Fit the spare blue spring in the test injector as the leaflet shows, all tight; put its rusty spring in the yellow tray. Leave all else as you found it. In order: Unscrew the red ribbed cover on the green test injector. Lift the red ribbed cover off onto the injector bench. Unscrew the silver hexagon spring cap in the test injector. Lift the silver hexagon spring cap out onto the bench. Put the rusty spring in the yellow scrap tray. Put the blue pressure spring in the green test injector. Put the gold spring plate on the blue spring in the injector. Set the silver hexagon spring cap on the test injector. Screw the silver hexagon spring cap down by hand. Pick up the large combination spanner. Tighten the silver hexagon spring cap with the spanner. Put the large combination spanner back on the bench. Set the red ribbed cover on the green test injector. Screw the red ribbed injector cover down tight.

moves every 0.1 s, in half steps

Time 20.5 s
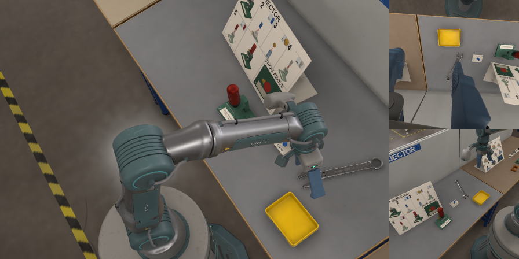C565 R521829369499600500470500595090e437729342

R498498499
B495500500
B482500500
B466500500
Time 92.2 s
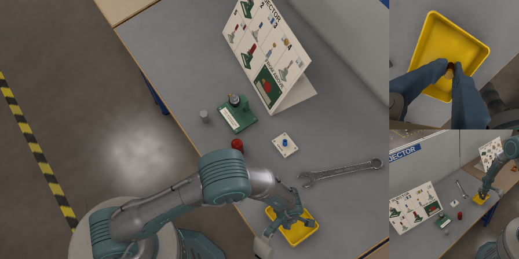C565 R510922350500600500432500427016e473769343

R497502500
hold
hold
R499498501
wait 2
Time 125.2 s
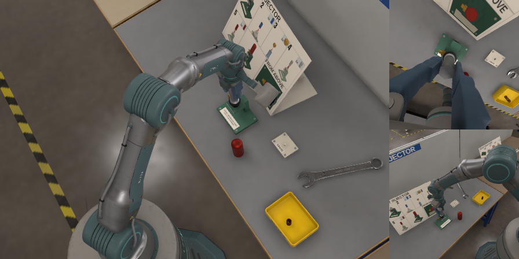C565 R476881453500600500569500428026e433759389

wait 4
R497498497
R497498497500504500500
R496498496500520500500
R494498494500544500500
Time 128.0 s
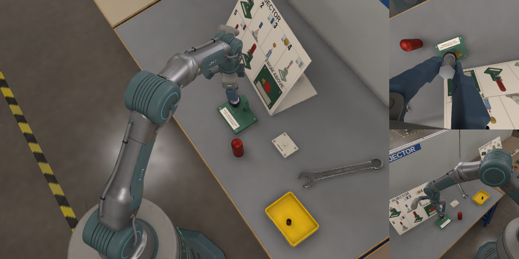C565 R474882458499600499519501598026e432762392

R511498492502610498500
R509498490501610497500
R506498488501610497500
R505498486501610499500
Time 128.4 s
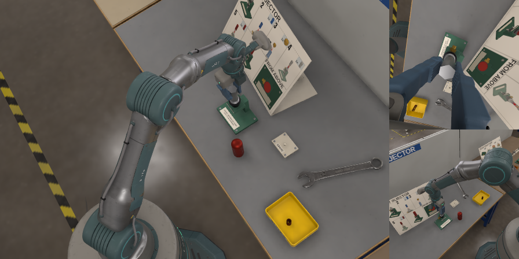C565 R476882457499600500586501552026e433762391

R502498485501610498500
R499498485501604498500
R498498488500584498500
R497498490500558498513
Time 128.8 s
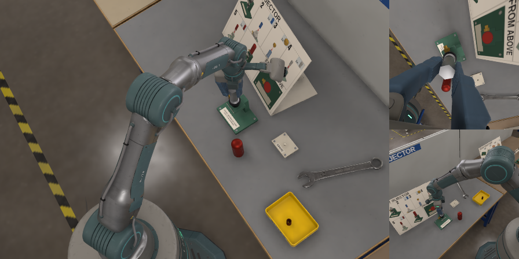C565 R477882454499600501598501479026e433761390

R497498495500530498500
R499498496
hold
R499498498500496500500
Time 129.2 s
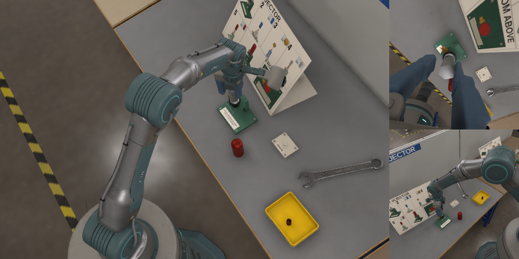C565 R477882454500600500594500466040e433760390

R502496499500478500500
R507496502500454500500
R506496507500422500500
R502498512500396500500
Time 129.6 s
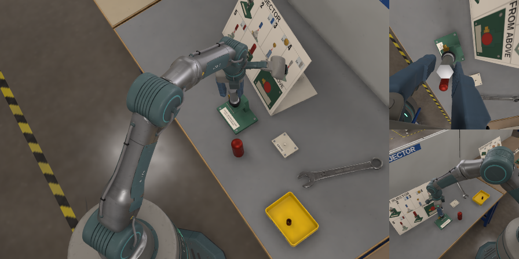C565 R478882455500600500600500500040e434762390

R496496516500386498500
R491496514500384498500
R486496511502384501500
R484496508502384501500
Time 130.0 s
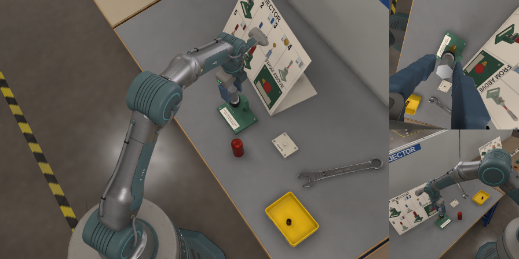C565 R477882458500600500564500576040e433763392

R483498504500384500500
R481498503500384500500
R481496499500384500500
R482496493500384500500
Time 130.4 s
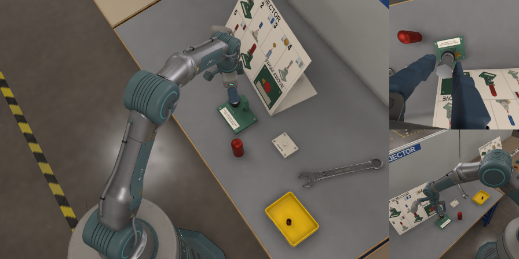C565 R473882460500600500482500598040e431762393

R482498488500384500500
R484496487500384500500
R487496483499384502500
R490498482498384501500
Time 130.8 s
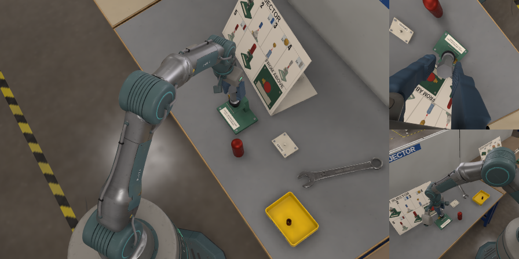C565 R470882457500600500412500548040e430760391

R494498481500386500500
R498496480500386500500
R503496480498384498500
R507498481498384498500
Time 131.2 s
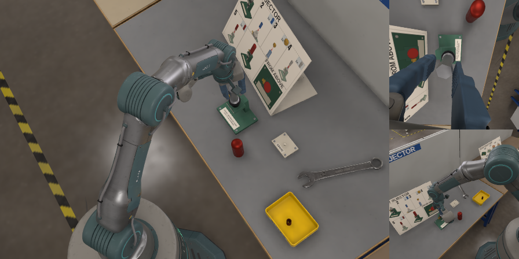C565 R470882453500600501407500464040e429758389

R509498482498384499500
R511498483498384499500
R514496489499384499500
R516496495499388498500
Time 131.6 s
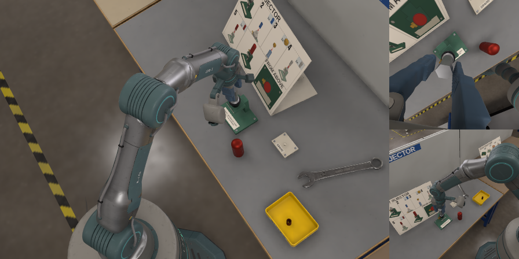C565 R472882451500600501469501405040e431757388

R511498501499412498500
R506498503500440498478
R502496504500468500500
R500496500500490500500
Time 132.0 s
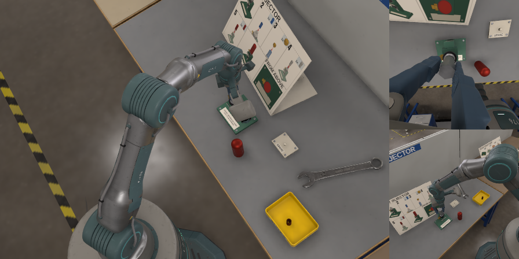C565 R474882452500600500518500402027e432759388

hold
hold
hold
R496498497500522498500
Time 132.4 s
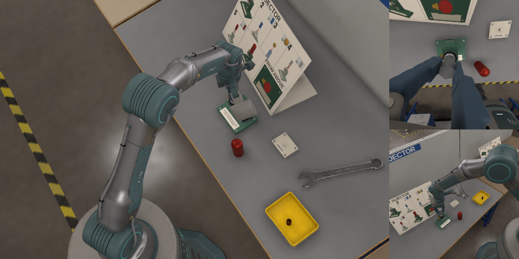C565 R474882452500600500516500401026e432759389

R493498497500550498500
R490498499500580500500
R488498500502602500500
R487498504502612500500
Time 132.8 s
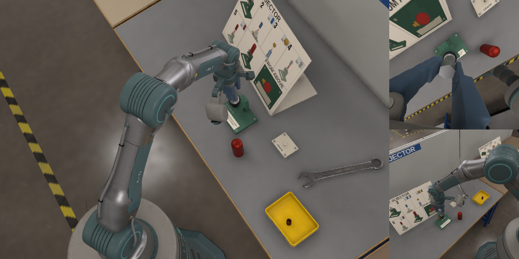C565 R472882452501600500453500412026e431758389

R487498505503616501500
R490498507501616502500
R492496509501616501500
R497496510502616501500
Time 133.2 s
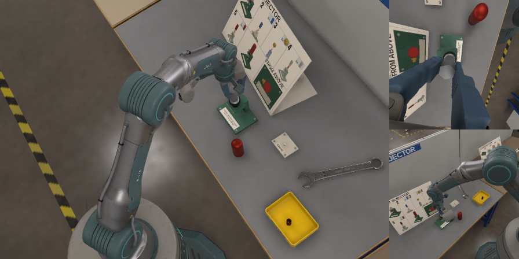C565 R470882454500600499402500480026e430759390

R499496510504616501500
R501496510504616500500
R503496510504616499500
R505496509504616499500
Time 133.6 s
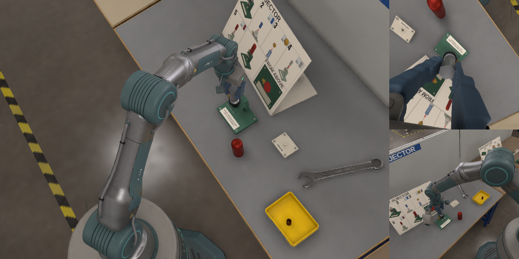C565 R471882457500600499422500563026e430760391

R509496506503616501500
R510496504503616500500
R512496500503614499500
R511496498503616499500
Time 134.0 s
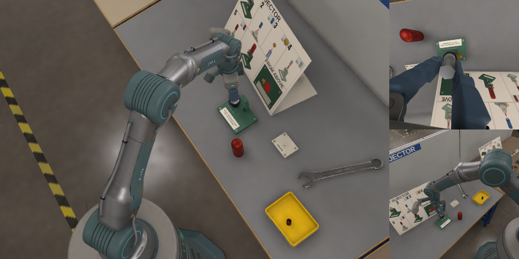C565 R474882458499600499499501600026e432762392

R511496495502616498500
R509496493502616498500
R510496491502616499500
R506496487502616499500
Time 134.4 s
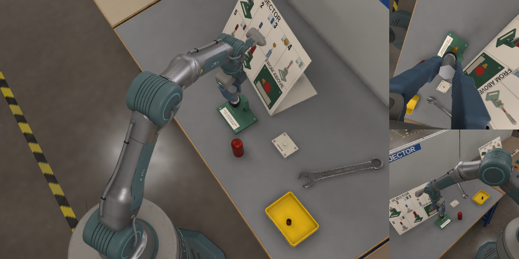C565 R476882457499600500576501565026e433762392

R506496486501616499500
R503496485501616498500
R500496485501612498500
R498496488500588498500
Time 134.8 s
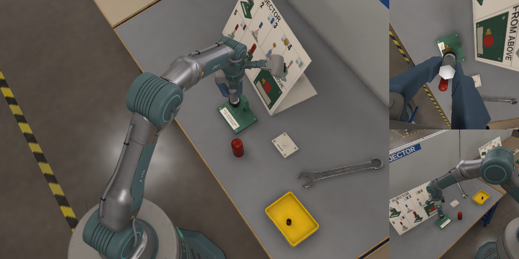C565 R477882454499600500599501486026e434761390

R497496490502560498513
R497496495502532498500
hold
hold
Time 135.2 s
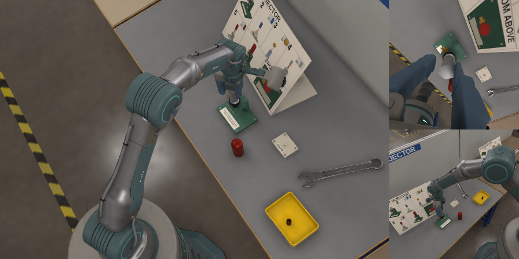C565 R477882454500600500594500465040e433760390

R499496498500494500500
R502496499500478500500
R507496502500456500500
R506498507500424500500
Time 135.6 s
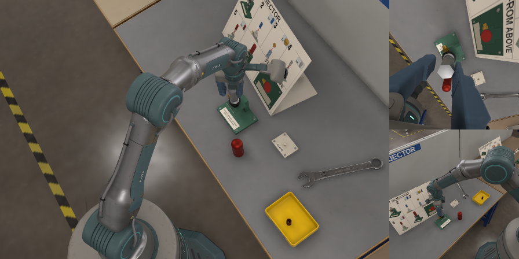C565 R478882455500600500599500489040e434761390

R502498512500400500500
R494498514500390498500
R491496515500388498500
R489496510500388500500
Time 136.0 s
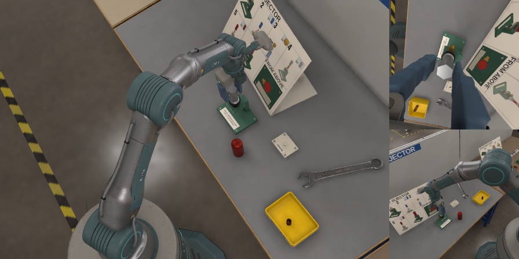C565 R477882458500600500582500558040e434763392

R487496508500388500500
R483498505500388500500
R480498502500390500500
R481496500500390500500
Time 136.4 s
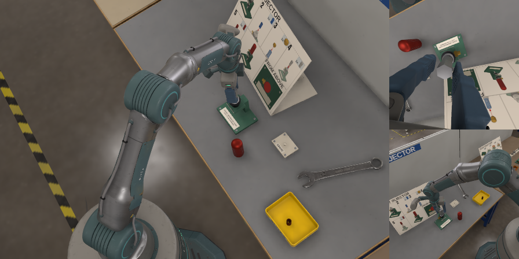C565 R474882459501600500501500600040e432763393

R481496496500388502500
R483498490500388502500
R485498489500390500500
R488496486500390500500
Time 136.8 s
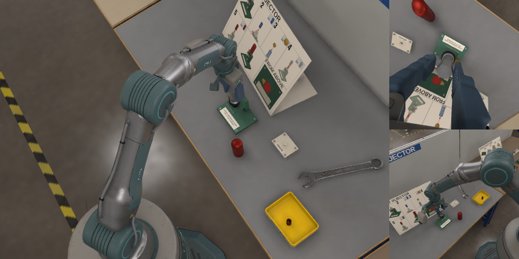C565 R470882458501600500426500567040e430761392

R488496484500388500500
R492498481500388500500
R496498480498390501500
R500496480498390500500
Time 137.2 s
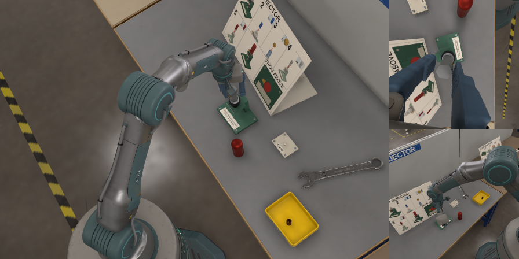C565 R469882454500600501401500489040e429759390

R504496482498392500500
R509496488498414500500
R510498493498442499478
R504498498500470500500
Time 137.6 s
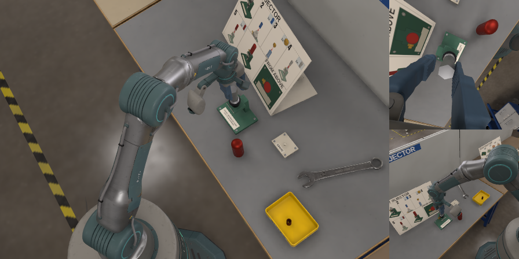C565 R471882453500600500423500436039e430758389

hold
R500496497
hold
hold
R498496496501504498500
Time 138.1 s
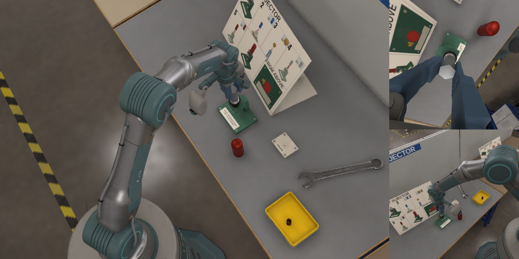C565 R471882453499600500424500435026e431758389

R498496499501522498500
R497496500500544500500
R495496504500574500500
R496496507500600500500
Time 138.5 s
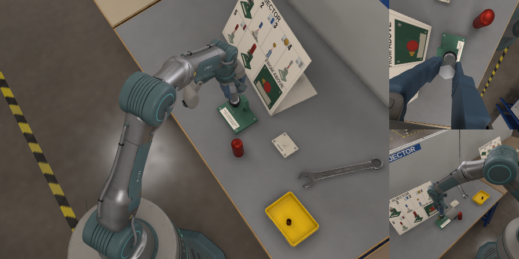C565 R470882454500600500407500463026e430759390

R496496509500612500500
R499496508500612500500
R502496508500612500500
R504496507502612499500
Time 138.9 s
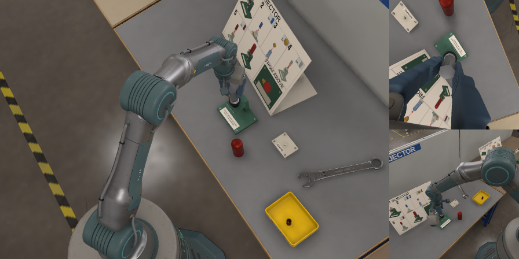C565 R471882457500600500411500545026e430760391

R507496505503612501500
R508496504503612500500
R509496502502610501500
R510496498502610501500
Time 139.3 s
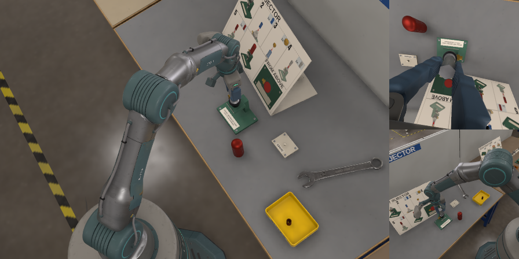C565 R473882458500600499474501597026e431762392

R509496496502612501500
R510496495502612500500
R509496492502612500500
R507496491502612499500
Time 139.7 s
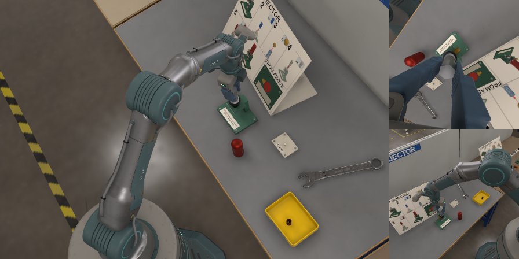C565 R476882458500600499556501583026e433762392

R504496488502612499500
R504496487503612500500
R501496487503612499500
R498496487503606499500
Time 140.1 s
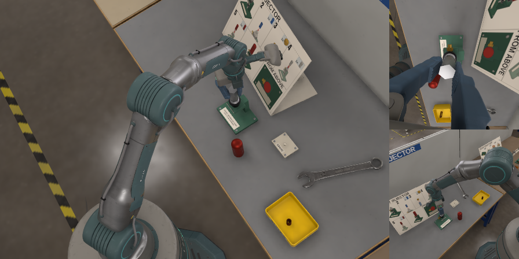C565 R477883455499600500599501513026e434762391

R497496490500584498500
R498496492500558498513
R497496495500532500500
hold
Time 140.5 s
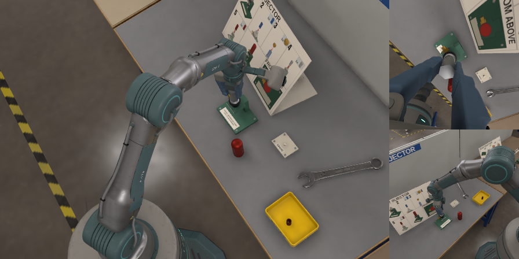C565 R477883454500600500594500466026e434761390

hold
hold
hold
hold
hold
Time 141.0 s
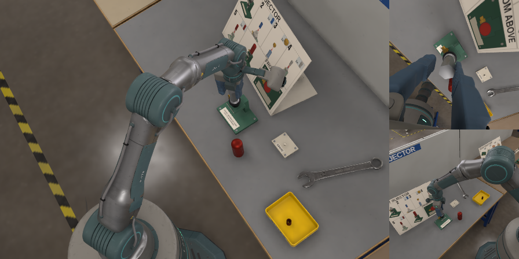C565 R477882454500600500594500466040e433761390

R503496501500478500500
R507496502500452500500
R506498507499424498500
R502498512500402498500
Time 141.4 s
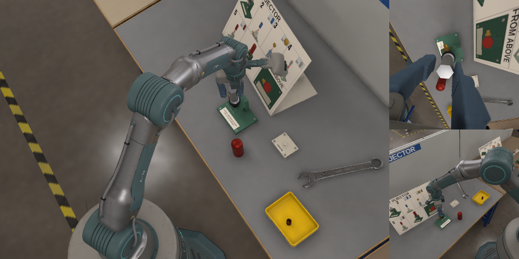C565 R478883455500600500600500508040e434762391

R496496514500390500500
R491496513502388500500
R487498510502388501500
R484496508500388500500
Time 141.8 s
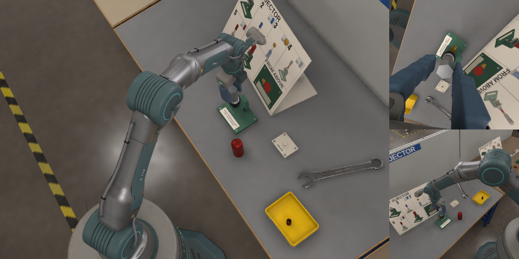C565 R476882458500600500560500580040e433763392

R484496506500388500500
R483496503502390499500
R482498497502390499500
R481498494500388500500
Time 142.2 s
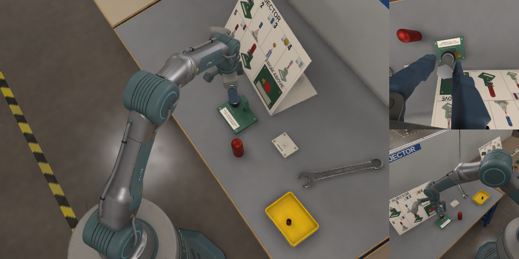C565 R473882459501600501490500600040e431762393

R483498492498388500500
R484496491500390500500
R486496485499390502500
R489496482499388501500
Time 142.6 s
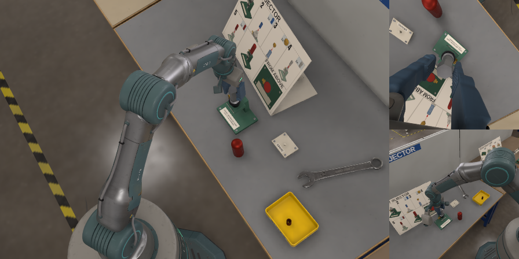C565 R470882458500600501419500559040e430760391

R492498481498388501500
R496498480499388498500
R500496482500390498500
R504496482498394500500
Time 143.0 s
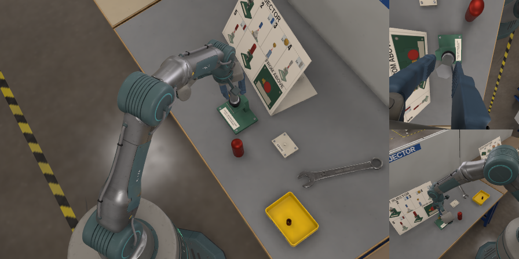C565 R469882454500600501405501468040e429758390

R507498487498414500500
R510498493498440499477
R505498496500470500500
R501496498500492500500
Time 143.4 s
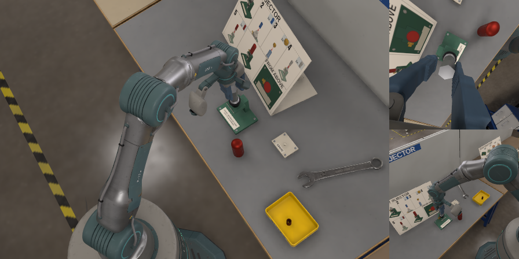C565 R471883453500600501424500435028e431758389

R498496499
hold
hold
R497496497500504500500
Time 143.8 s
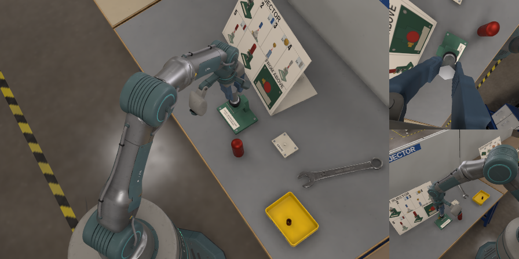C565 R471883453500600500423500436026e431758389

R496496499500522500500
R496496502500544500500
R494496505500576500500
R495496509500600500500
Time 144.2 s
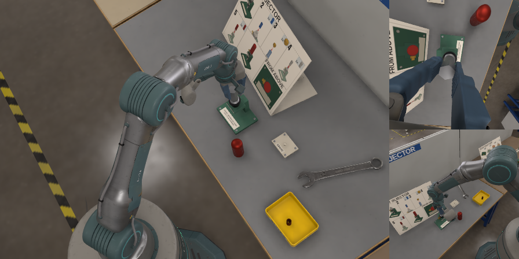C565 R470883454500600500403500474026e430759390

R496496509500610500500
R498496510502612500500
R503496510502612500500
R505496509502612499500
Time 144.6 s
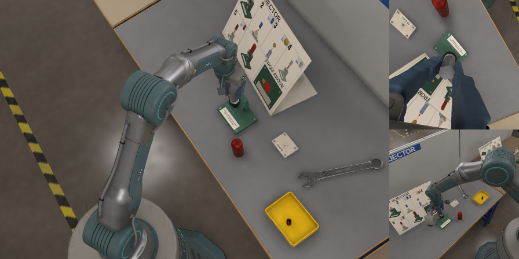C565 R471883457500600500417500556026e430760391

R506496508503612501500
R509496505503612500500
R510496503503614500500
R511496501502614501500
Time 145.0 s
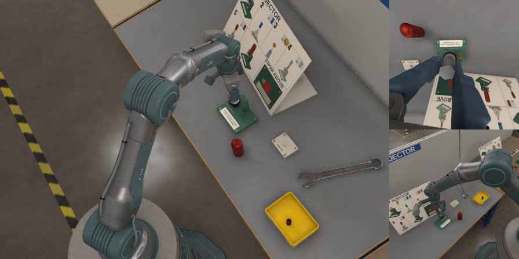C565 R473883458500600499488501599026e431762392

R511496496502612500500
R510496494502612500500
R511496492502612500500
R509496490502612499500
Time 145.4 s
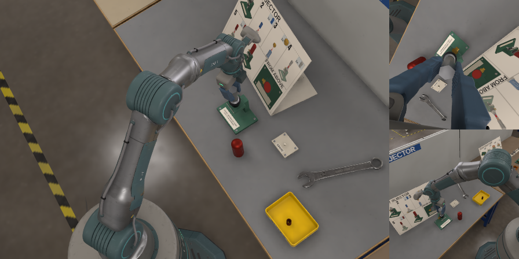C565 R476883458500600499567501574026e433763392

R506496488502612499500
R505496486501608499500
R503496488503586499500
R499496489503560499500
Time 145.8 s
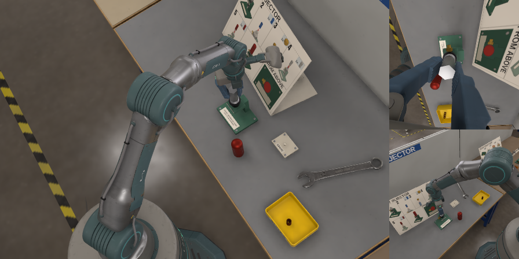C565 R477883455499600500599501513026e434762391

R499496494500532498500
hold
hold
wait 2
R498496496500502498513
